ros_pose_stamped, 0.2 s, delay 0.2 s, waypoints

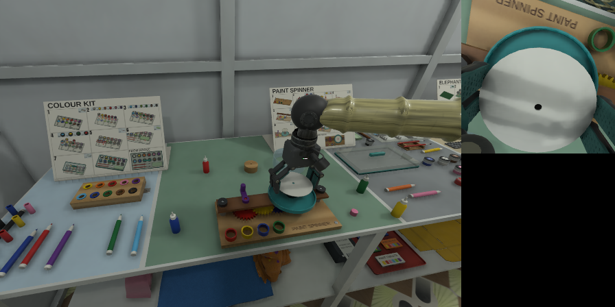R 543 -302 897, 1 0 -100, 3 100 0, 107. Base. Camera 137 -20 1305, 82 -18 -54, -21 -98 0
pose: {position: {x: 0.5432, y: -0.3017, z: 0.8972}, orientation: {x: 0.016, y: 1.000, z: 0.002, w: 0.005}}
gripper: {position: 0.1068}
base: {forward: 0.0000, left: 0.0000, turn_left: 0.000}

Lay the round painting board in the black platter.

pose: {position: {x: 0.5422, y: -0.3018, z: 0.8949}, orientation: {x: 0.015, y: 1.000, z: 0.001, w: 0.002}}
gripper: {position: 0.1030}
base: {forward: 0.0000, left: 0.0001, turn_left: 0.000}
